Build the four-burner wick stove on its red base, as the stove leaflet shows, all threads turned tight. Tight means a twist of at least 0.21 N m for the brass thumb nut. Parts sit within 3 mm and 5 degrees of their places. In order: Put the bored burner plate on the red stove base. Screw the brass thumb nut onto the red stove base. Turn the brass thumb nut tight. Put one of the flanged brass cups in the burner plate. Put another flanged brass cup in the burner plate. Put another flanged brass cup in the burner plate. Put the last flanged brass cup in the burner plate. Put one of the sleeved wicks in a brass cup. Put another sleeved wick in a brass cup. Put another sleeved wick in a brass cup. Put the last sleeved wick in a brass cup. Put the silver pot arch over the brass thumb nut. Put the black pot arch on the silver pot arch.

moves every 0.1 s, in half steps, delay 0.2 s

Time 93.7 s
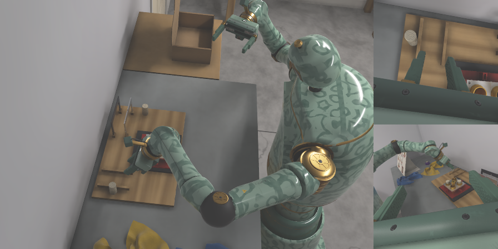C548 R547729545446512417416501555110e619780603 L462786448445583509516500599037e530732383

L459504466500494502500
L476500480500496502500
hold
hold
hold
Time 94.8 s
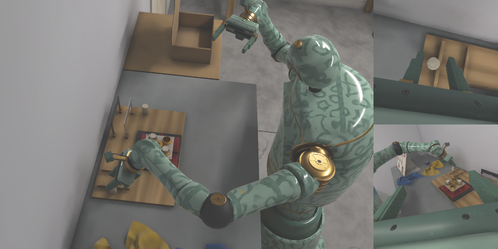C548 R547729545446512417416501555110e619780603 L450791438443582505509500600040e529735383

hold
L502502500
L502500500500500500467
hold
hold
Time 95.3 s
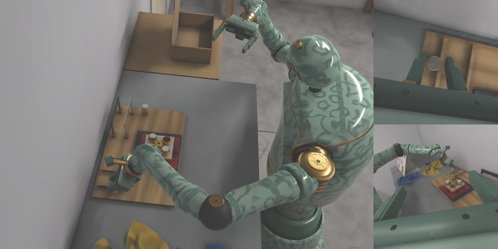C548 R547729545446512417416501555110e619780603 L450796438443582505509500600034e529737384

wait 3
L500466498
L504434502
L516416518
L532424537
L552448559
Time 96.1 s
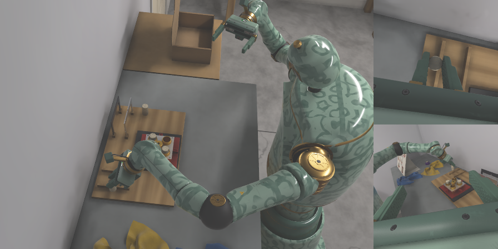C548 R547729545446512417416501555110e619780603 L450789438443582505509500600023e529734383

L567480577
L572494586
L572498586e485482551
L572502582e487478555
L569504577e486486559
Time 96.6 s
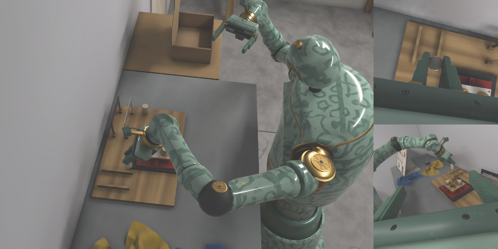C548 R547729545446512417416501555110e619780603 L464778456443582505509500600023e528726389

L554512562
L534516542
L518512520
hold
hold
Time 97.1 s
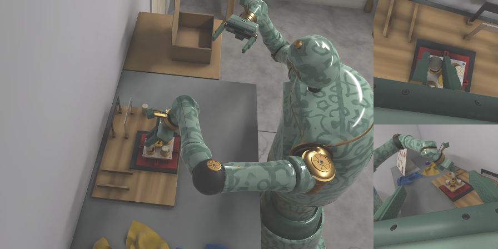C548 R547729545446512417416501555110e619780603 L479780474443582505508500600023e524724402

hold
L500500500
L500504500
L500508500
L500512500
L502522500
